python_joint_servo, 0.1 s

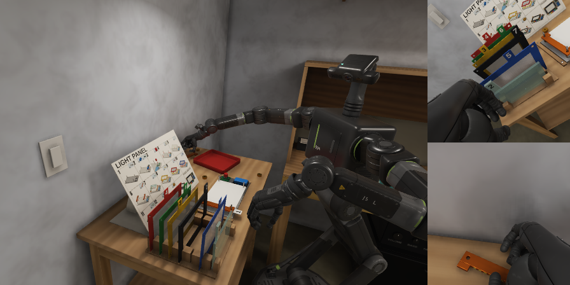R joints 68 61 -82 61 64 -35 67, 609 -533 36, 30 28 -91, 69 -72 1, 20, tips 17 22 106, 17 72 107, 6 43 74, -10 40 66, -22 39 60. L joints 74 78 -63 116 86 -65 9, 430 312 196, 0 1 -100, -88 48 1, 13, tips 15 -32 125, 21 -61 125, 4 -60 125, -12 -61 122, -27 -64 109. Torso joints 358. Base. Camera 682 832 656, -16 -91 -37, -99 15 6
right.servo_j([1.192, 1.065, -1.430, 1.067, 1.123, -0.606, 1.176])
right.gripper.move(0.020)
right.move_thumb(0.017, 0.022, 0.106)
right.move_index(0.017, 0.072, 0.107)
right.move_middle(0.006, 0.043, 0.074)
right.move_ring(-0.010, 0.040, 0.066)
right.move_little(-0.022, 0.039, 0.060)
left.servo_j([1.287, 1.358, -1.107, 2.023, 1.493, -1.127, 0.161])
left.gripper.move(0.013)
left.move_thumb(0.015, -0.032, 0.125)
left.move_index(0.021, -0.061, 0.125)
left.move_middle(0.004, -0.060, 0.125)
left.move_ring(-0.012, -0.061, 0.122)
left.move_little(-0.027, -0.064, 0.109)
torso.move(0.358)
base.move(0.000, 0.000, 0.000)

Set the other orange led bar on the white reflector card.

right.servo_j([1.155, 1.031, -1.426, 0.999, 1.127, -0.566, 1.182])
right.move_middle(0.006, 0.044, 0.073)
right.move_little(-0.021, 0.039, 0.060)
left.servo_j([1.287, 1.358, -1.107, 2.022, 1.494, -1.126, 0.160])
left.gripper.move(0.014)
left.move_ring(-0.013, -0.061, 0.121)
